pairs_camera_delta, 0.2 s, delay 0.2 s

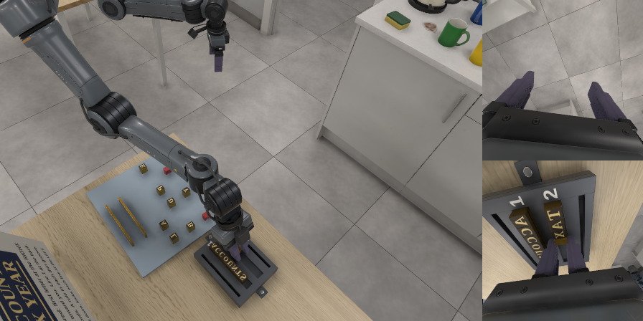R -4 239 927, 18 75 63, 72 -54 44, 19. L -97 -384 1340, -7 59 80, -23 -80 56, 94. Base. Camera 932, 7 -59 -80

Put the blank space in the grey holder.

R: position x=+0 y=+0 z=+2 rotation rx=-1.0 ry=-0.7 rz=+0.4 grip=+15 | L: position x=+0 y=+0 z=+0 | base forward=+0 left=+0 turn_left=+0.0
